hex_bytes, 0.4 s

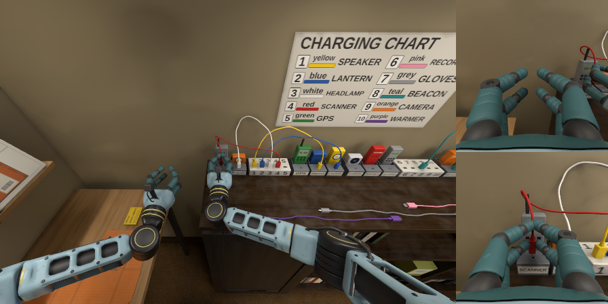R -27 487 480, 1 -4 100, 100 -2 -1, 0, tips 18 -2 130, 19 7 131, -19 12 130, -19 -10 130. L -201 465 394, 0 0 100, 100 0 0, 13, tips 19 15 131, 19 -14 131, -19 -15 131, -19 14 131. Base. Head 0 43. Camera 575, 0 68 73, 100 0 0

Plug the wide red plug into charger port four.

7B9813811800800800FFF800800800800800800800800800800800800800800800800800800E24800800800800800800800800800800800800800800800800800
